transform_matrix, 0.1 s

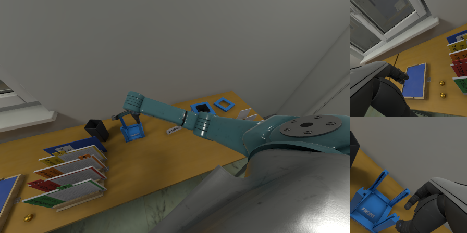R 590 -179 157, 1 0 -100, 94 -35 1, 15, tips 15 26 124, 16 68 125, 7 43 74. L 438 374 273, 0 0 -100, -95 -31 0, 96, tips 15 12 123, 21 -106 124, 4 -106 125. Base. Head -39 47. Camera 119 -50 655, 53 -43 -73, -63 -78 0
right matrix: 0.351 0.936 0.008 0.590 0.936 -0.351 -0.002 -0.179 0.001 0.008 -1.000 0.157; gripper: 0.015; thumb: 0.015 0.026 0.124; index: 0.016 0.068 0.125; middle: 0.007 0.043 0.074
left matrix: 0.310 -0.951 0.000 0.438 -0.951 -0.310 0.000 0.374 0.000 -0.001 -1.000 0.273; gripper: 0.096; thumb: 0.015 0.012 0.123; index: 0.021 -0.106 0.124; middle: 0.004 -0.106 0.125
base: 0.000 0.000 0.000
head: -0.680 0.821

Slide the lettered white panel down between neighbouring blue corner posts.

right matrix: 0.350 0.937 0.000 0.590 0.937 -0.350 -0.001 -0.178 -0.001 0.001 -1.000 0.170; thumb: 0.016 0.026 0.124
left matrix: 0.310 -0.951 0.000 0.437 -0.951 -0.310 0.000 0.374 0.000 0.000 -1.000 0.273
head: -0.678 0.821
